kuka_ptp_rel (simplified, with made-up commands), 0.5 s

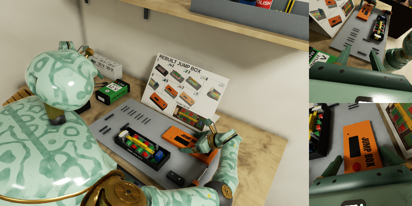R joints 71 26 -62 55 -95 88 -108, 597 -100 33, -9 78 -62, 99 11 0, 110. L joints 34 46 23 93 161 -150 -172, 454 401 201, 25 -77 -58, -95 -30 0, 54. Torso joints 286. Base. Camera -56 -440 804, 59 52 -61, 69 -72 5

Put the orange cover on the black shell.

R: PTP_REL {A1 -0.29, A2 -0.02, A3 0.11, A4 -0.28, A5 0.23, A6 0.01, A7 -0.47}
R: GRIP(85.7)
L: PTP_REL {A1 0.00, A2 -0.01, A3 -0.01, A4 0.05, A5 -0.01, A6 0.02, A7 0.03}
